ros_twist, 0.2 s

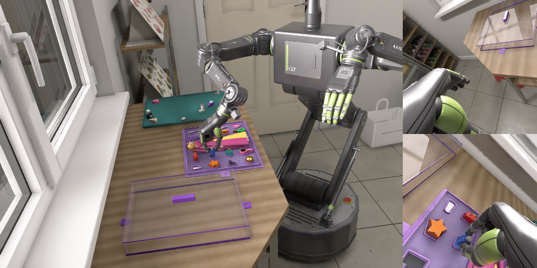R 583 -107 49, 0 0 -100, 71 -70 0, 4, tips 15 33 124, 16 60 125, 7 45 63, -10 42 56, -22 42 51. L 454 289 241, 0 0 -100, -100 0 0, 96, tips 15 12 123, 21 -106 124, 4 -106 125, -13 -107 122, -28 -104 102. Base. Camera 1428 668 762, -62 -61 -49, -65 75 -11

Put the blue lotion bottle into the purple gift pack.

right_twist: {linear: {x: 0.000, y: -0.002, z: -0.002}, angular: {x: 0.00, y: 0.00, z: 0.00}}
right_gripper: {position: 0.000}
right_thumb: {thumb_x: 0.000, thumb_y: 0.000, thumb_z: 0.000}
right_index: {index_x: 0.000, index_y: 0.000, index_z: 0.000}
right_middle: {middle_x: 0.000, middle_y: 0.000, middle_z: 0.000}
right_ring: {ring_x: 0.000, ring_y: 0.000, ring_z: 0.000}
right_little: {little_x: 0.000, little_y: 0.000, little_z: 0.000}
left_twist: {linear: {x: 0.000, y: 0.000, z: 0.000}, angular: {x: 0.00, y: 0.00, z: 0.00}}
left_gripper: {position: 0.096}
left_thumb: {thumb_x: 0.000, thumb_y: 0.000, thumb_z: 0.000}
left_index: {index_x: 0.000, index_y: 0.000, index_z: 0.000}
left_middle: {middle_x: 0.000, middle_y: 0.000, middle_z: 0.000}
left_ring: {ring_x: 0.000, ring_y: 0.000, ring_z: 0.000}
left_little: {little_x: 0.000, little_y: 0.000, little_z: 0.000}
cmd_vel: {linear: {x: 0.000, y: 0.000}, angular: {z: 0.00}}
